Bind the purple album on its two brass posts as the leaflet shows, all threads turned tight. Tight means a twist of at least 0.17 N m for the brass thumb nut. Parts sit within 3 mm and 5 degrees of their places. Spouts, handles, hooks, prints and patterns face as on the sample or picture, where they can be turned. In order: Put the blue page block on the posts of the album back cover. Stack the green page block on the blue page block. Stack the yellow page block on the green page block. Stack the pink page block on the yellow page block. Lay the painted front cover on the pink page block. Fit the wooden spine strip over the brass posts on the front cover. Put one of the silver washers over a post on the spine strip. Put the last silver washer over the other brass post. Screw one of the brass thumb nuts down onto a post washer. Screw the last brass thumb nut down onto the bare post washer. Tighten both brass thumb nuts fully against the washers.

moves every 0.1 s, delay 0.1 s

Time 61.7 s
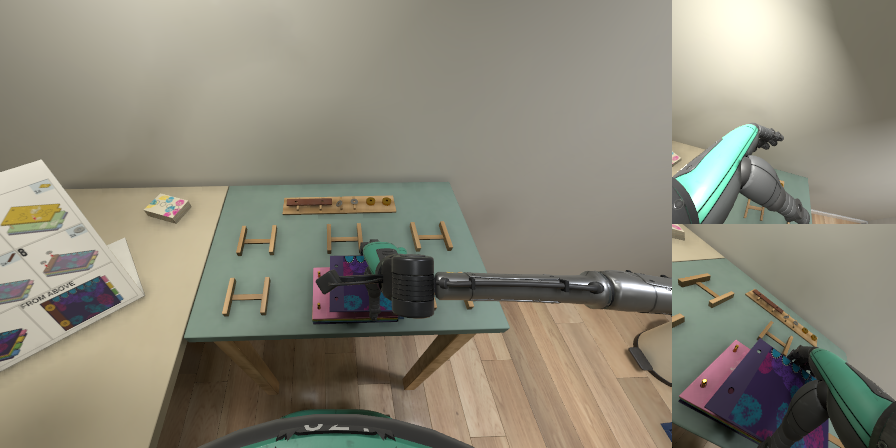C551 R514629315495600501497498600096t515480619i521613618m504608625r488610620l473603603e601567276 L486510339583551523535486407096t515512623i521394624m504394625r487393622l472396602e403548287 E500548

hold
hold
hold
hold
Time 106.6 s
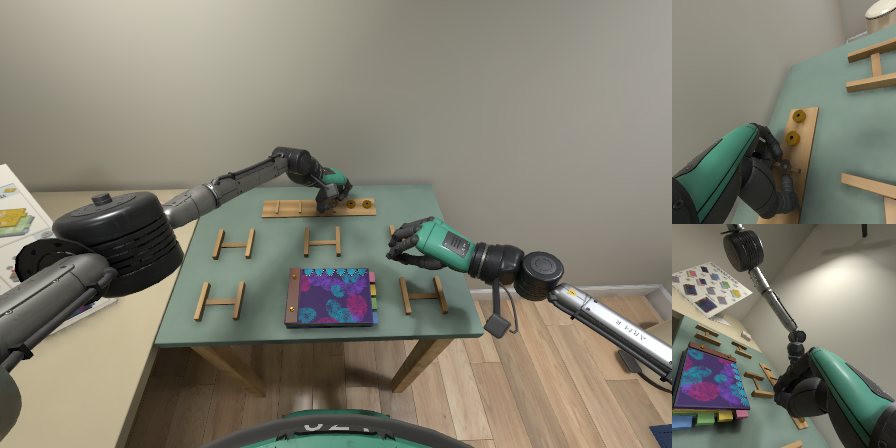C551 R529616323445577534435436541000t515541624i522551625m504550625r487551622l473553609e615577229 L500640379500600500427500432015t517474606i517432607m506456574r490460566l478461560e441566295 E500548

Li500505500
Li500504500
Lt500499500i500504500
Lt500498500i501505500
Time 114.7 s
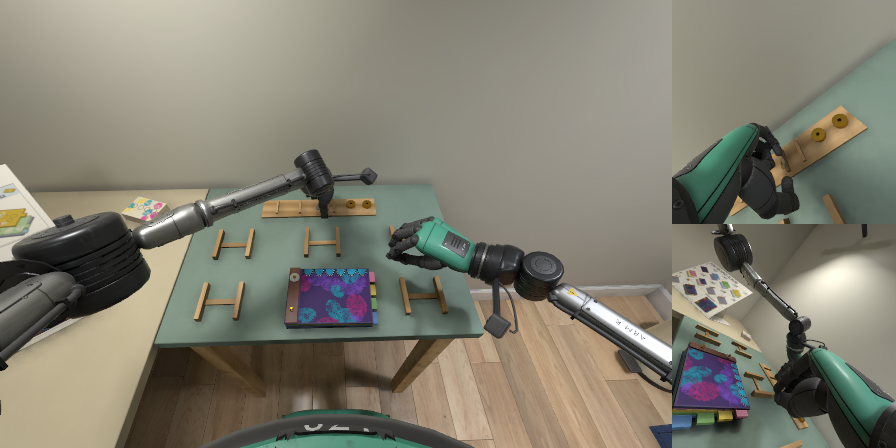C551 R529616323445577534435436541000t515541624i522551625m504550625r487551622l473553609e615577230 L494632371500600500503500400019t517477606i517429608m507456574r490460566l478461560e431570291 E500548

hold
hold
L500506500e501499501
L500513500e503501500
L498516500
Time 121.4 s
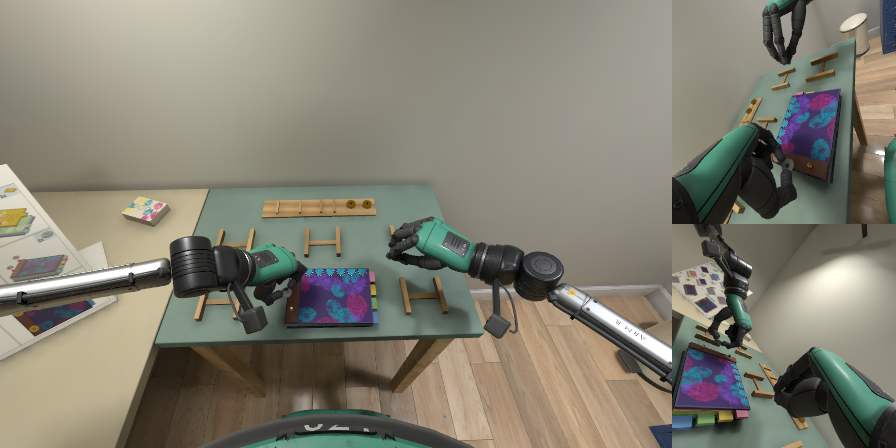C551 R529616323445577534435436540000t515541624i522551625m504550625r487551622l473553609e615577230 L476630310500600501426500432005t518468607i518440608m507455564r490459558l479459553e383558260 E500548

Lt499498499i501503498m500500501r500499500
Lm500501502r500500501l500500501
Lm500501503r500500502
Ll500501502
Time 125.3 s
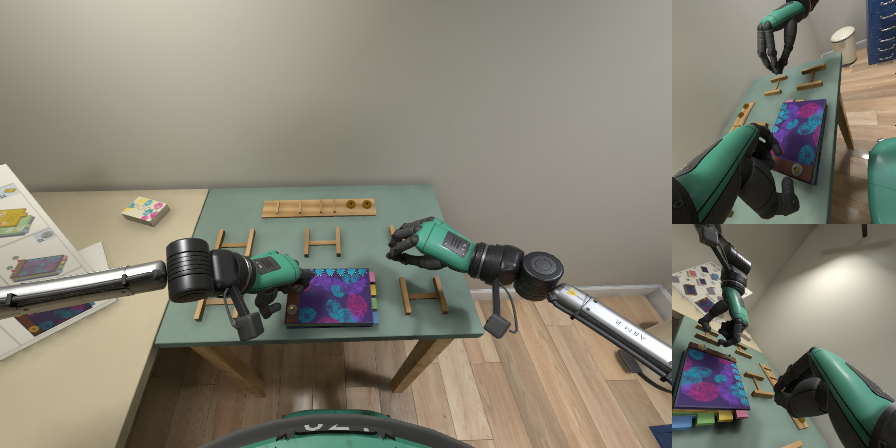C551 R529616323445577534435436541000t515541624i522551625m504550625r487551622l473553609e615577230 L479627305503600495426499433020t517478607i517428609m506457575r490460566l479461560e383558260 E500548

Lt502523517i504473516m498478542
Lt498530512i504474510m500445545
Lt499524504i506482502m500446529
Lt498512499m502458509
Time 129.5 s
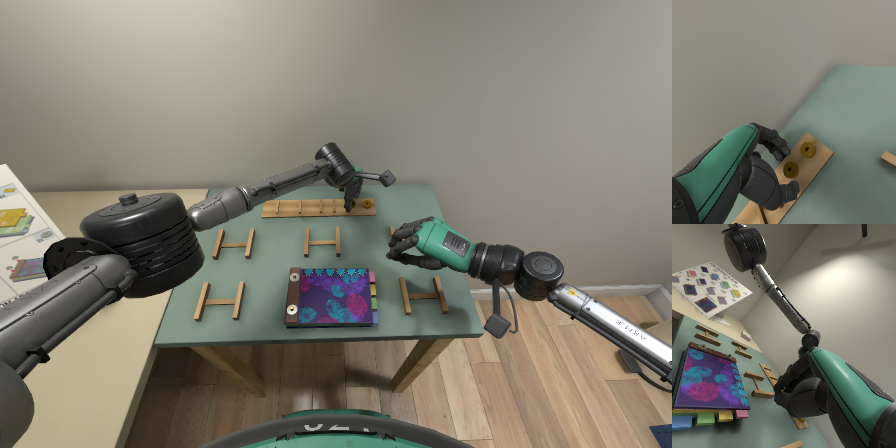C551 R529616323445577534435436541000t515541624i522551625m504550625r487551622l473553609e615577229 L512636379500600500472500404038t515480624i524426625m506427625r490460566l478461560e449567294 E500548

L500502500
hold
hold
Lt500498500i500502500m500502500
L499502499t500495500i500504500m500505500
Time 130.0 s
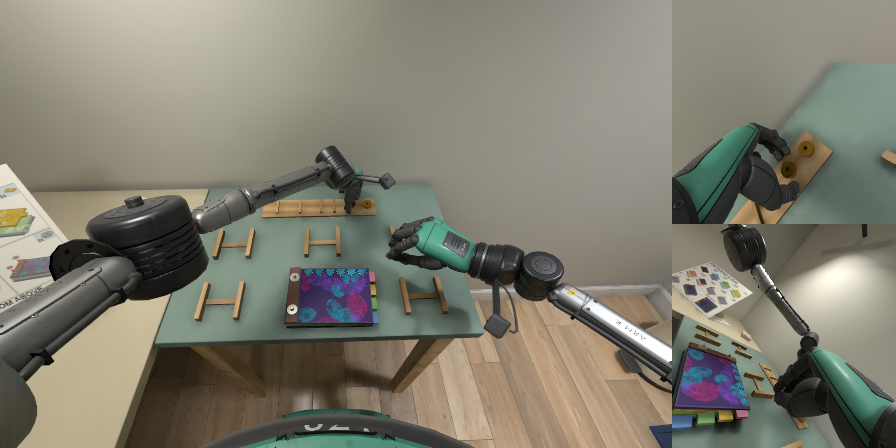C551 R529616323445577534435436540000t515541624i522551625m504550625r487551622l473553609e615577230 L512637379500600500472500404038t515480624i524426625m506427625r490460566l478461560e450567294 E500548

hold
Li500504500m500505500
Lt500495500i500504500m500505500
L499502501i500504500m500505500
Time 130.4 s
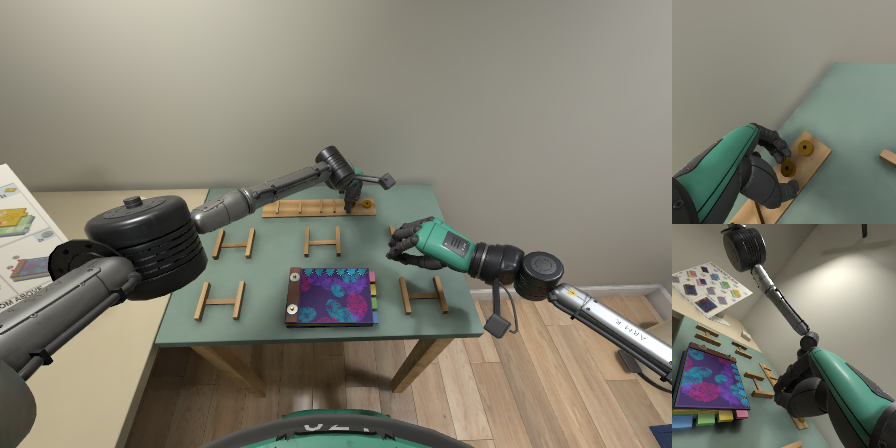C551 R529616323445577534435436540000t515541624i522551625m504550625r487551622l473553609e615577230 L512637379500600500472500404029t515478625i524432625m506434625r490460566l478461560e449567295 E500548

Lt500495500i500504500m500505500
Lt500494500i500504500m500505500
Lt500494500i500504500m500505500
L499502500500500500500t500494500i500504500m500505500
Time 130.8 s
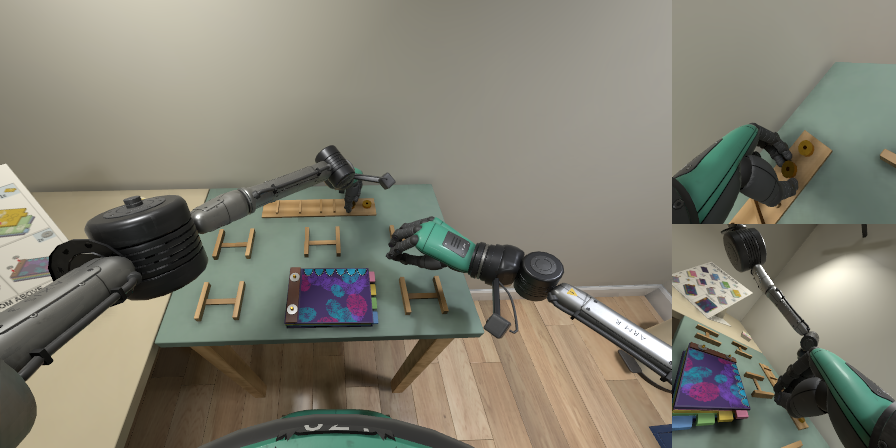C551 R529616323445577534435436540000t515541624i522551625m504550625r487551622l473553609e615577230 L512637379500600500472500404021t515474625i524437625m506439626r490460566l478461560e449567295 E500548

Lt500498499i500504500m501500500
Li500504500
Li500505500m500499499
Lt500493499i500501500m499503499
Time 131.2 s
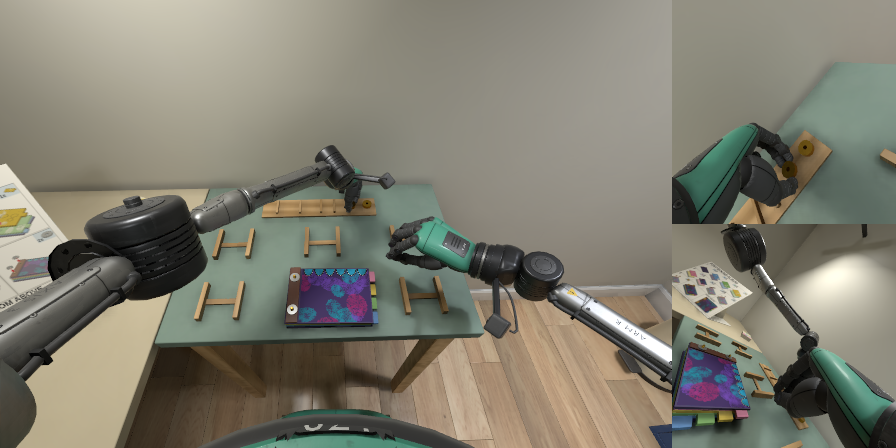C551 R529616323445577534435436541000t515541624i522551625m504550625r487551622l473553609e615577230 L512637379500600500472500404020t515475624i524440626m507439625r490460566l478461560e449567294 E500548

L499502500t501487498i499502499m499506498r500500498l500500498
Lt502482496i499504498m500508498r500500497l501500497
Li499506498
Lm500508497r500500497l501499497
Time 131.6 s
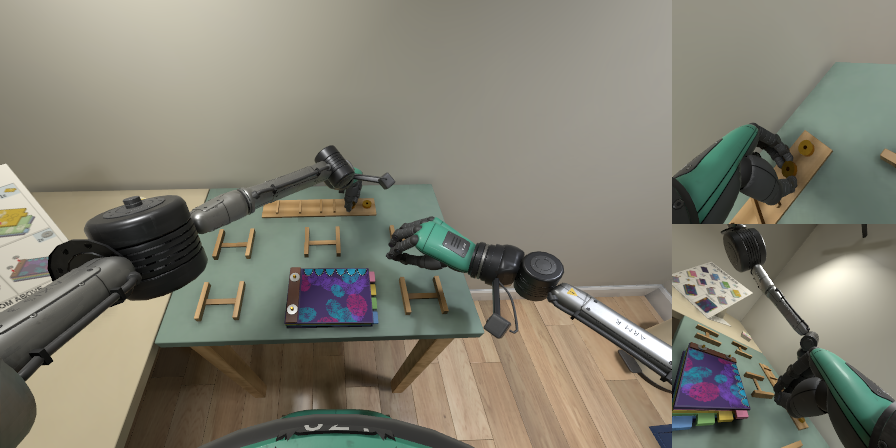C551 R529616323445577534435436540000t515541624i522551625m504550625r487551622l473553609e615577230 L511637379500600500472500404017t515472625i524439625m507440626r490460563l479461557e449567294 E500548

Lr500500497
Ll500500498
Lr500500497l500500498
hold
L500501500r500500497l500499498
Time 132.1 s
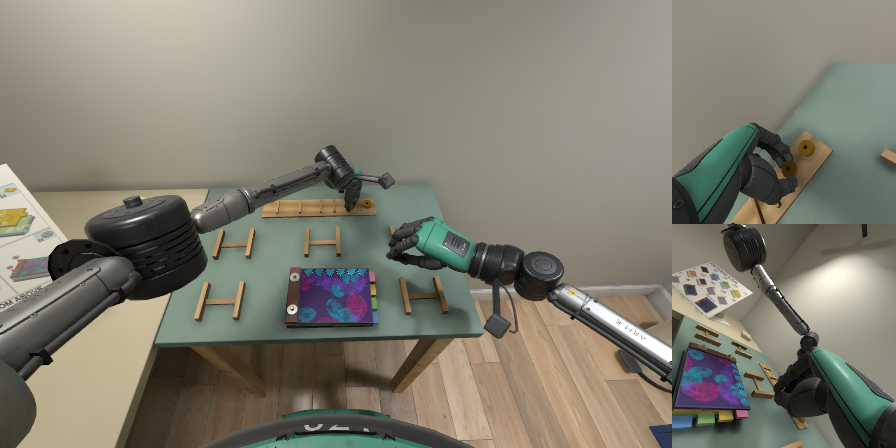C551 R529616323445577534435436540000t515541624i522551625m504550625r487551622l473553609e615577230 L511637379500600500472500404017t515472625i524440625m507441626r491460559l479460554e449567294 E500548

L500499500
L500496500
L499488500r499499498l500499498
L499479500t500487497m499507497
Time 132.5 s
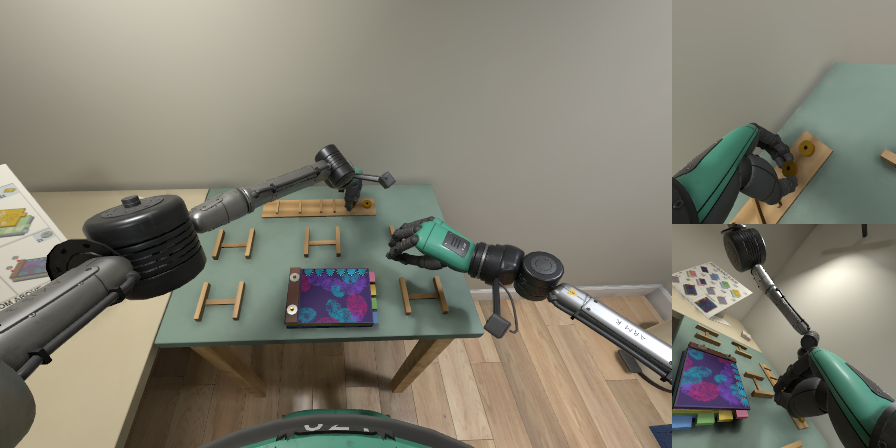C551 R529616323445577534435436541000t515541624i522551625m504550625r487551622l473553609e615577229 L511634379500600500472500404017t516472625i524439625m507441625r490459557l478459552e448566294 E500548

L498471497500499499500t500489497i499505498m499506497
L495469492500497499500r500498499
L486477479500492500500t500488497
R498501499 L478488465499488500500t500486496i499506498e458502494
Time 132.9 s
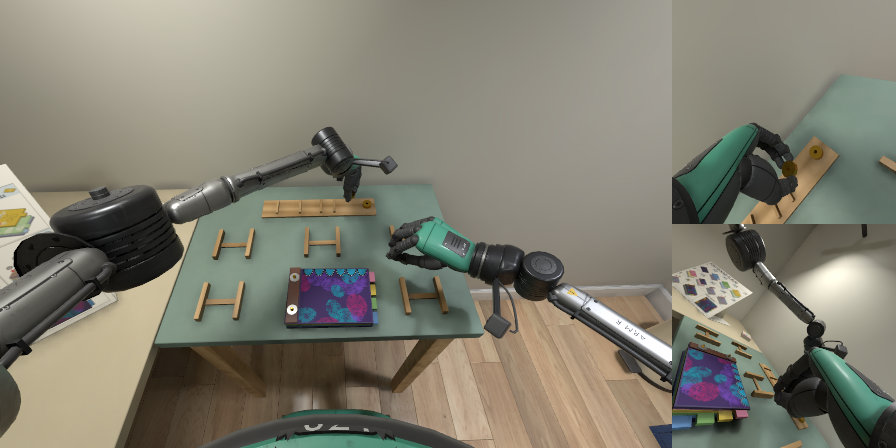C551 R529616323445577534435436541000t515541624i522551625m504550625r487551622l473553609e615577229 L509624375501600500477500403017t516472625i524439625m506441625r490458556l478458551e438564295 E500548

R491505495 L473496456499486500500t500485496i499507498m500507497e456505489
R482510490 L472499454500485500500t500484496e460506486
R472515485 L472501453500484500500e465508484
R467519482 L472502453499484500500e469508484
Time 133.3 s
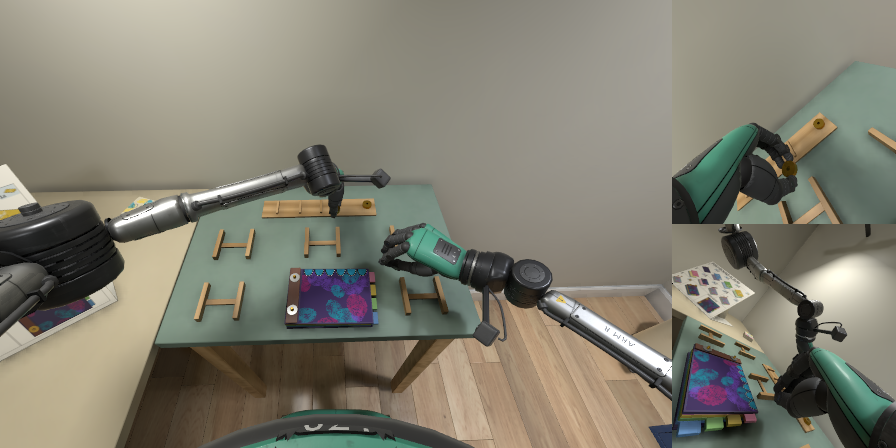C551 R522620319445577534435436541000t515541624i522551625m504550625r487551622l473553609e613580229 L498623357501600501497501400016t515472625i524439625m506441625r490457556l478458551e422567290 E500548

R466521482 L472502453498485501500e471507483
R469522484 L472501454499485501500e474506482
R479522490 L472501453499485500500e476506481
R490522495 L472502453499484500500e477505481
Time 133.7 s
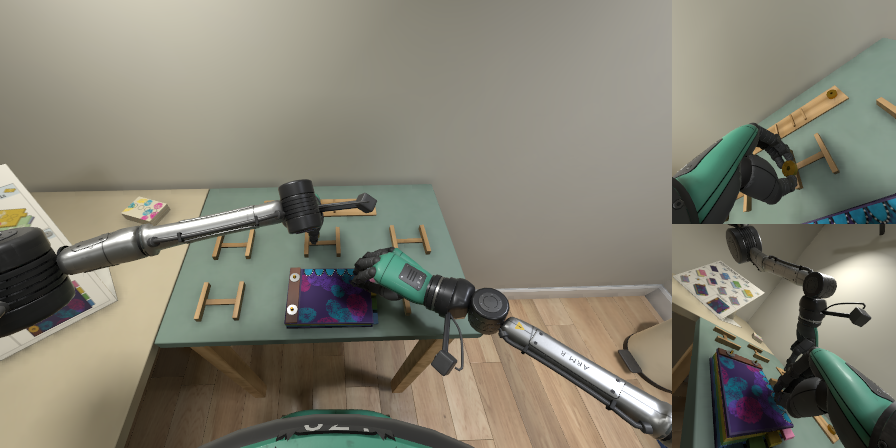C551 R510630313445577534435436540000t515541624i522551625m504550625r487551622l473553609e607586229 L484623336501600501522501402016t515471625i524439625m506441625r490457556l478458551e410570282 E500548

R498518498 L472502454499484501500
R500513499 L474502457499486501500
R501511500t501505498i499495498 L481506467498489500500
R500512500t501508497i499492497m500497499 L488509480498493500500
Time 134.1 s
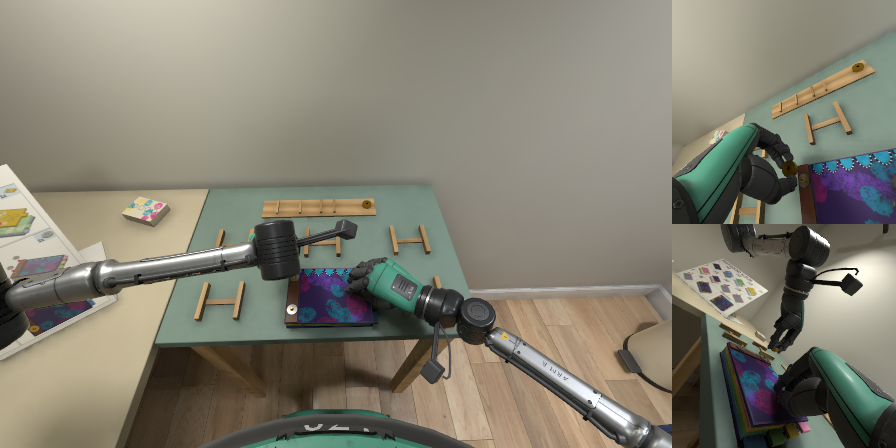C551 R509633313445576534435435540000t515546622i522553626m504551625r487551622l473553609e603590227 L475624322501600501538500407016t515471625i524439625m506441625r490457556l478458551e402572275 E500548

R499511501t502509497i498489496m501496498 L494508492
Rt501504498i499488496m501494498r500496500l500498500 Lt500490497i499506498m500506498
Rt501499500i499490497m501495499l500496500
Rt501499501m500495499
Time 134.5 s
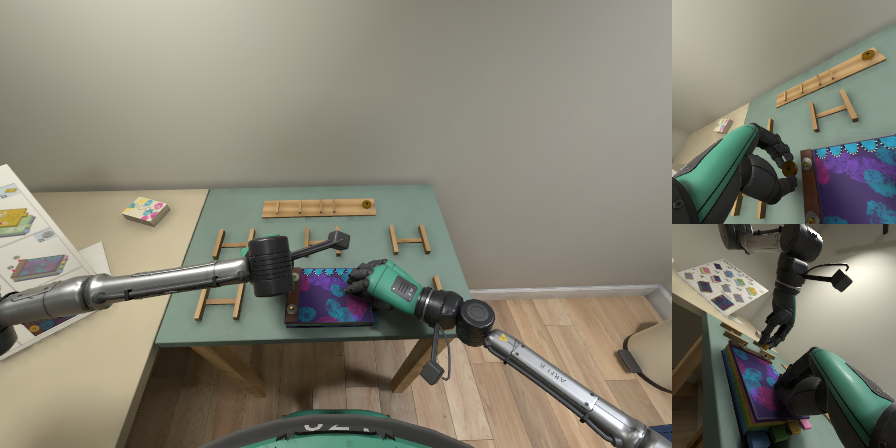C551 R509634313445576535436435540000t515548621i523554627m504551625r487548622l472551609e602590226 L474626319501600500540499408017t515472625i524439625m507441625r490457556l478458551e401572274 E500548

Rt501499501 Lt500489497i499505498
hold
hold
hold
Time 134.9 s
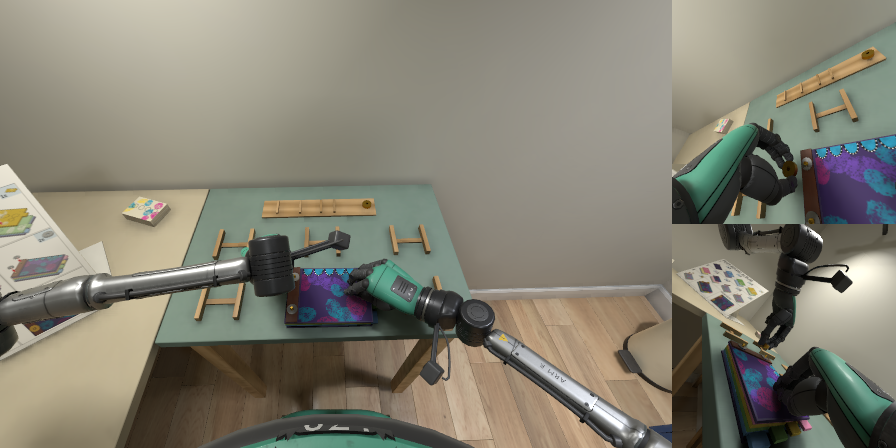C551 R509634313445576535436435540000t514548622i523553627m504550626r487547622l473549609e602590226 L474626319501600499540499408017t515472624i524439625m507441625r490457556l478458551e401572274 E500548

hold
hold
L499501502
hold
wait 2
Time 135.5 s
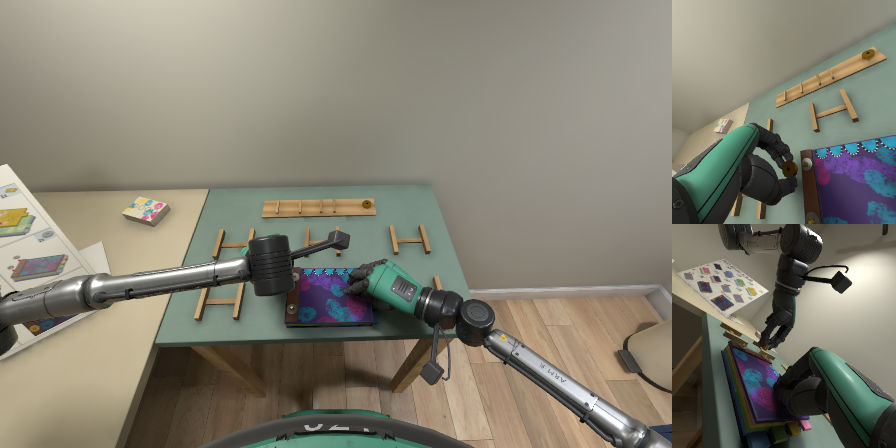C551 R509634313445576535436435540000t514548622i523553627m504550626r487547622l473549609e602590226 L474626320501600499540499408017t515472624i524439625m507441625r490457556l478458551e401572274 E500548

L505501504
L510502507
L513502508
L511502507501500501500
L507501504
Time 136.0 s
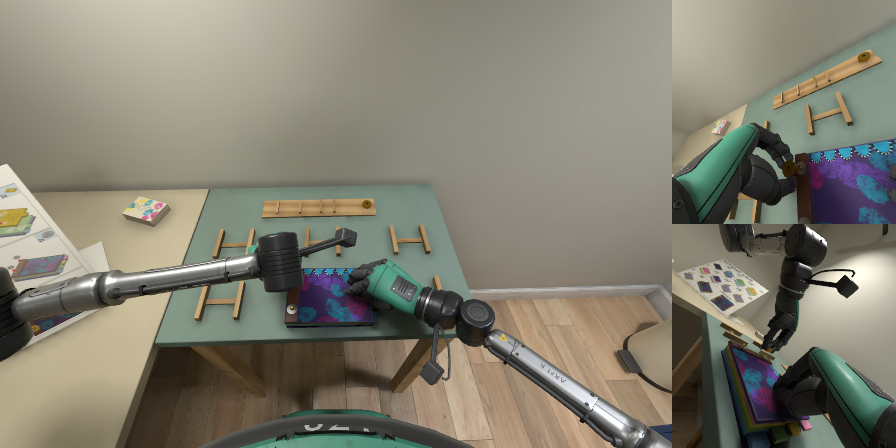C551 R509634313445576535436435540000t514548622i523553627m504550626r487547622l473549609e602590226 L478627322501600499540499408017t515472624i524439625m507441625r490457556l478458551e406574276 E500548

L502501502
L500502501
L499503501
L499504502
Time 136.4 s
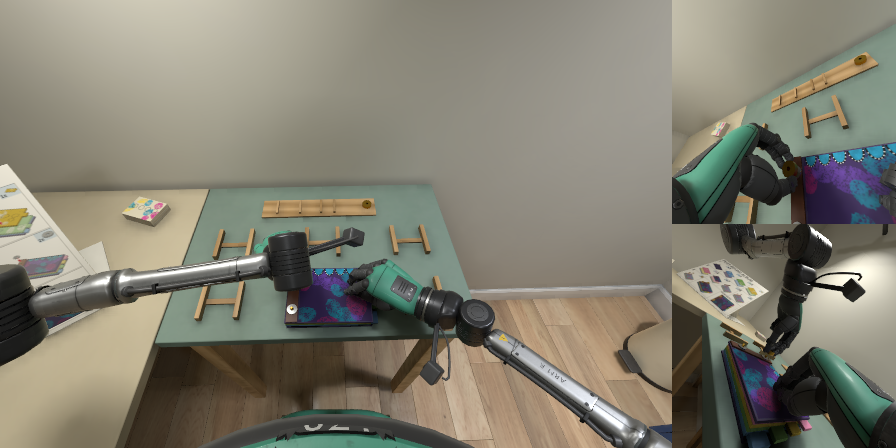C551 R509634313445576535436435540000t514548622i523553627m504550626r487547622l473549609e602590226 L479627322500600500540500408017t515472624i524439625m507441625r490457556l478458551e406575277 E500548

L499505502
L499505501e499498501
L500504501
L499504501t501488498m499506497
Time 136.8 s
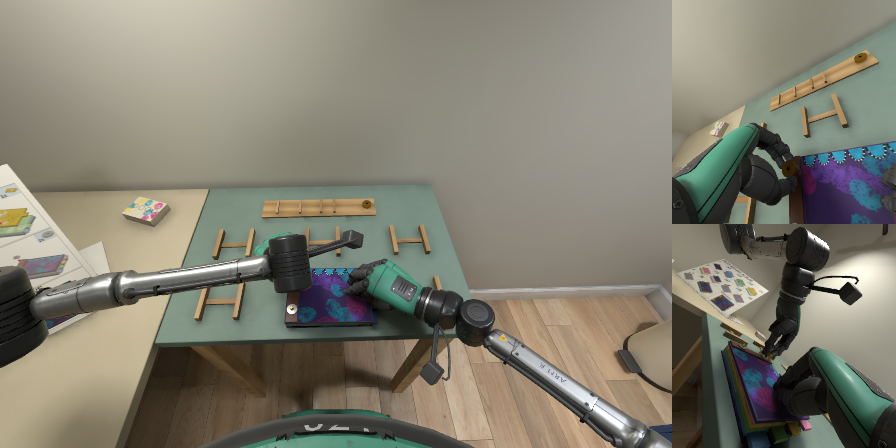C551 R509634313445576535436435540000t514548622i523553627m504550626r487547622l473549609e602590226 L479629323500600501540501408017t515472624i524439625m507441625r490457556l478458551e406574277 E500548

Lt501487497i498506499m499507497
Lt502485496i498507498
Lm500507497
hold
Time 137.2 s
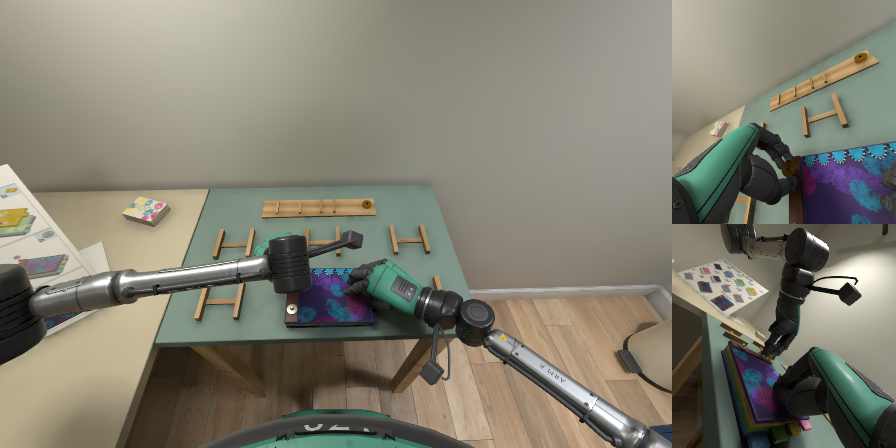C551 R509634313445576535436435540000t514548622i523553627m504550626r487547622l473549609e602590226 L479629323500600501540501408016t515472624i523439625m506442625r490457556l478458551e406574277 E500548

L500501500
L500500500
hold
L500501500t500487497i499507498m500506498
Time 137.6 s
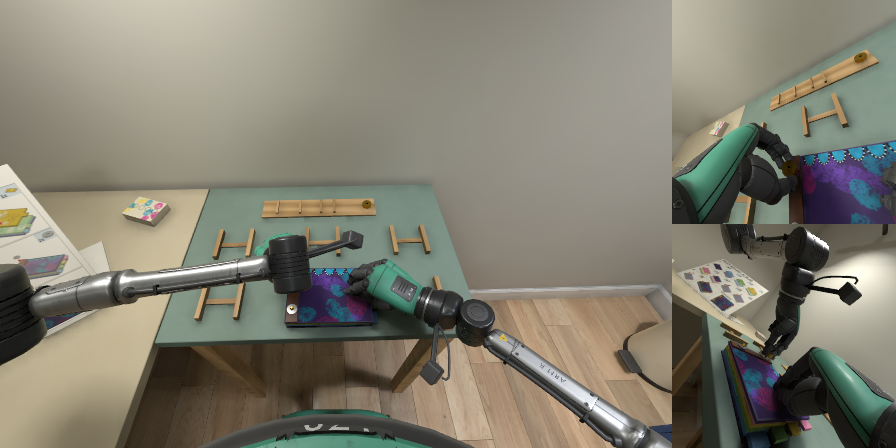C551 R509634313445576535436435540000t514548622i523553627m504550626r487547622l473549609e602590226 L479629322500600500540500408016t516472624i523439625m506442624r490457556l478458551e406574277 E500548

L500502500t500490497i499506498m500505498
L500503501
Lt500489497m499505498
L501501501
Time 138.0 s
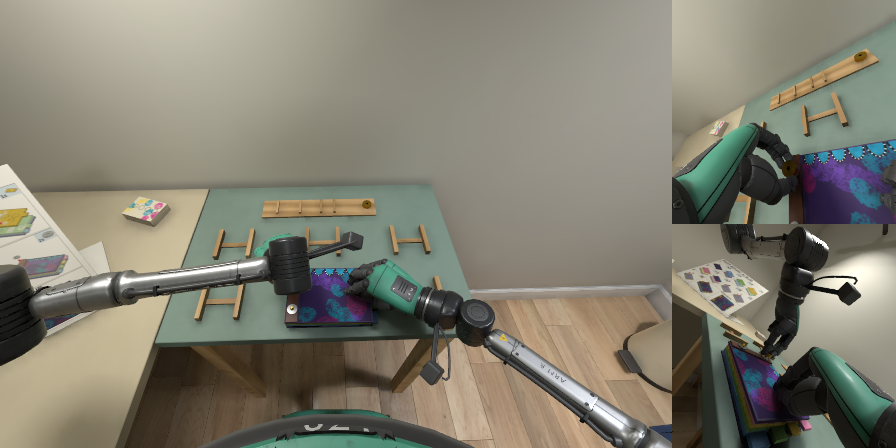C551 R509634313445576535435435540000t514548622i523553627m504550626r487547622l473549609e602590226 L479629322500600500540500408016t516472624i523439625m507442625r490457556l478458551e406575277 E500548

Lt500487497m499506497
Lt501485497i499507498m500507497
Lt501485496
hold
L501500501499503499500t501484495i499509497m499508496
L500501501499522499500t501483495
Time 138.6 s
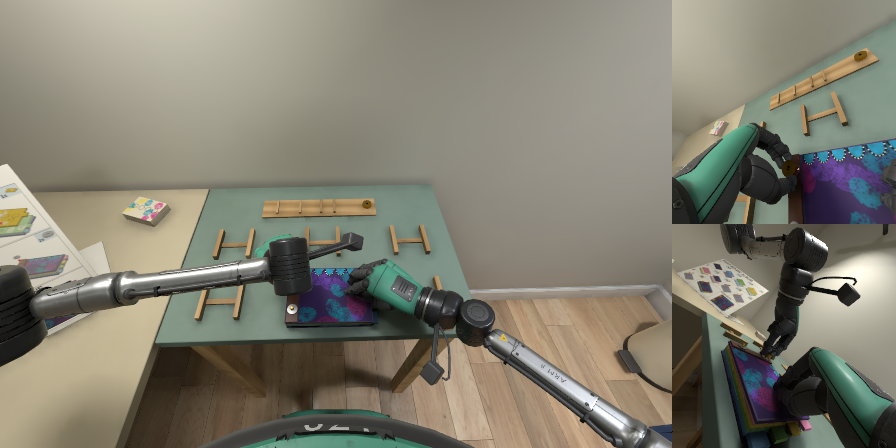C551 R509634313445576535435435540000t514548622i523553627m504550626r487547622l473549609e602590226 L479629322500600500539500408016t515471624i523439625m506442625r490457556l478458551e406574277 E500548

L500501501499544500500
L500501501500556500500e461468485
L500501500499558499500t501485496
L499501500499557499500t501483495
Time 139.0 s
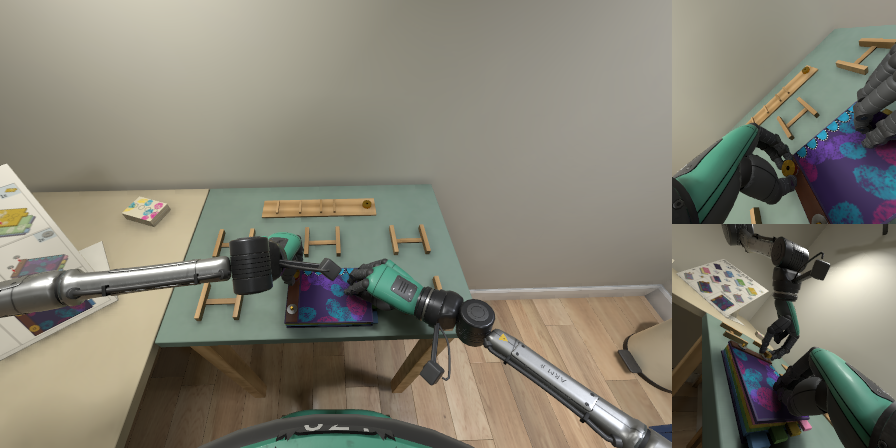C551 R509634313445576535436435540000t514548622i523553627m504550626r487547622l473549609e603590226 L479629322499600500471500404015t515471624i524439625m505442624r490457556l478458551e393563271 E500548

L499502499499555499500e484467498
L499501499499548499500
L498501500499540499500e500471513
L498502500499536499500e506471518
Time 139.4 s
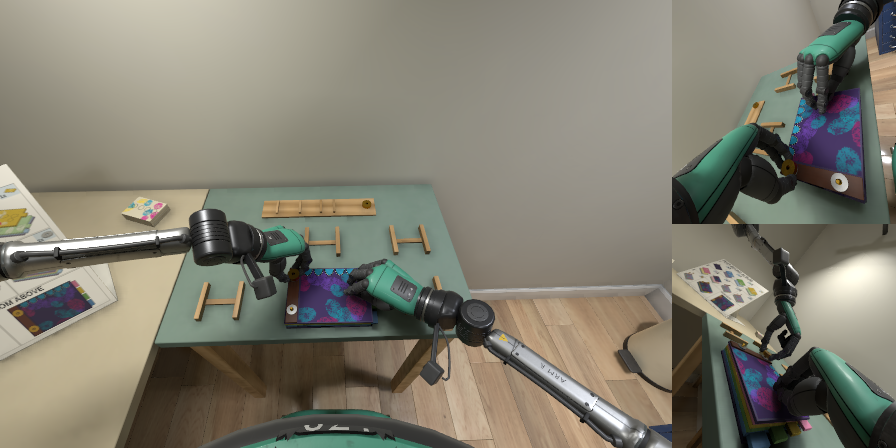C551 R509634313445576535436435540000t514548622i523553627m504550626r487547622l473549609e602590226 L479629322500600500417500445015t515470624i524438625m505441625r490457556l478458551e389551273 E500548

L498501500499535500500
L497501501499534501500
L497502501499534501500t500485495i498512496m500509496
L497502500499537500500
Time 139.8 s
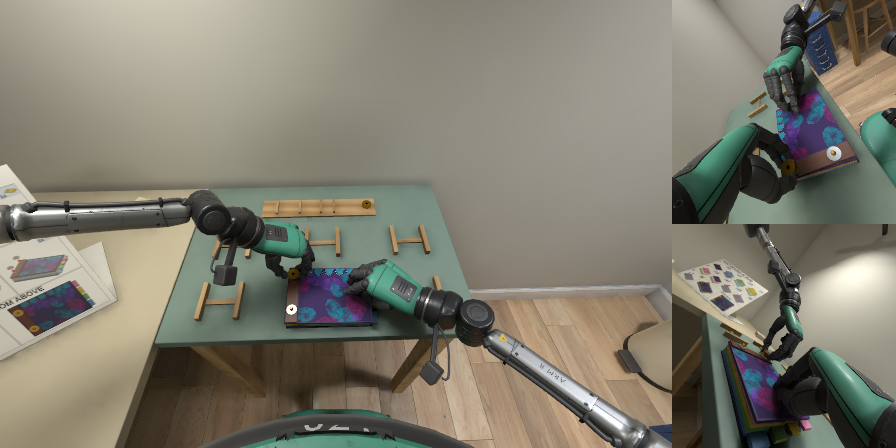C551 R509634313445576535436435540000t514548622i523553627m504550626r487547622l473549609e602591226 L479629323500600501400500496015t516469624i524437625m505441625r490457556l478458551e392547279 E500548

L497501500499546500500t499486496e521510518
L497501500498554501500
L497501501498558501500
L497501501499558501500e543506528
